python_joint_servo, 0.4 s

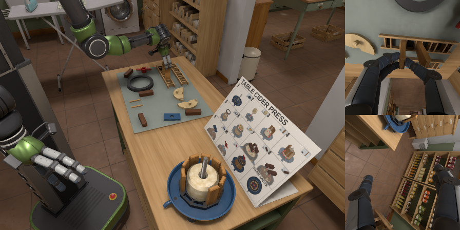R joints -8 -16 133 0 -106 0, 458 -169 295, 76 10 -64, 63 9 77, 126, tips 0 -75 146, 12 74 147, -12 74 147. L joints 66 7 82 -37 -69 -96, 232 692 116, 14 15 -98, -74 67 0, 5, tips 0 11 144, 12 -12 146, -12 -12 146. Torso joints 822. Base. Camera 818 -306 773, -36 65 -67, 87 49 1
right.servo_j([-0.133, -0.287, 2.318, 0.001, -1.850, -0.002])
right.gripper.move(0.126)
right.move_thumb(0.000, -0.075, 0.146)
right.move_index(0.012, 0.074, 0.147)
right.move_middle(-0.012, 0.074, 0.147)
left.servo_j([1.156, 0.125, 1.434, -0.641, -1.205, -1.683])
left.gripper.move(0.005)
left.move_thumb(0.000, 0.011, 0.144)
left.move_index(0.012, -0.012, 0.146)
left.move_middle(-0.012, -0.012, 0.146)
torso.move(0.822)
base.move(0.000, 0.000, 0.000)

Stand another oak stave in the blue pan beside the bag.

left.servo_j([1.142, 0.106, 1.549, -0.631, -1.282, -1.737])
left.gripper.move(0.000)
left.move_thumb(0.000, -0.019, 0.125)
left.move_index(0.012, 0.014, 0.133)
left.move_middle(-0.012, 0.014, 0.133)
